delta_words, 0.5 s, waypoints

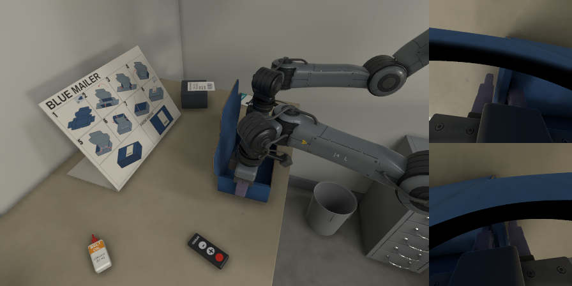R 153 534 645, -2 100 1, 29 0 96, 26. L 86 543 435, -6 100 5, 29 -3 96, 24. Base. Camera 582, 1 66 75, 100 -2 0

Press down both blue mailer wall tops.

R up 12 tipaway 1 tipleft 1 open 3 L right 1 up 18 near 1 tipnear 1 tipleft 1 open 4
